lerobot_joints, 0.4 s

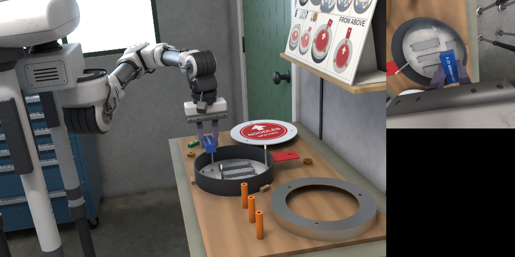R joints -71 101 76 138 -107 -92 21, 550 0 131, 1 0 -100, -100 -1 -1, 27. Torso joints 649. Base. Camera 426 -1020 564, 8 93 -35, 99 -12 -10
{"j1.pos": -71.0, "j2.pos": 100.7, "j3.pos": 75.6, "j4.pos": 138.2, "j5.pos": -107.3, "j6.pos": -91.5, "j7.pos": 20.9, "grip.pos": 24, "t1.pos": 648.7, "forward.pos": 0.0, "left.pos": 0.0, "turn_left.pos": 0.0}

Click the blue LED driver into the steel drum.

{"j1.pos": -71.5, "j2.pos": 98.0, "j3.pos": 83.0, "j4.pos": 141.0, "j5.pos": -100.0, "j6.pos": -88.3, "j7.pos": 20.3, "grip.pos": 0, "t1.pos": 649.4, "forward.pos": -0.2, "left.pos": -0.2, "turn_left.pos": 0.0}
